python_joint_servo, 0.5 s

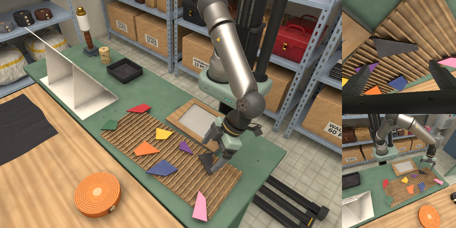R joints -11 39 43 92 -57 66 -70, 543 301 835, 35 -25 -90, 58 82 0, 101. Torso joints 358. Base. Camera 959 547 1481, -50 -51 -70, -70 71 -2
arm.servo_j([-0.187, 0.685, 0.746, 1.606, -0.999, 1.160, -1.229])
arm.gripper.move(0.101)
torso.move(0.358)
base.move(0.000, 0.000, 0.000)

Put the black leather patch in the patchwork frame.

arm.servo_j([-0.189, 0.704, 0.732, 1.614, -1.018, 1.136, -1.219])
torso.move(0.359)
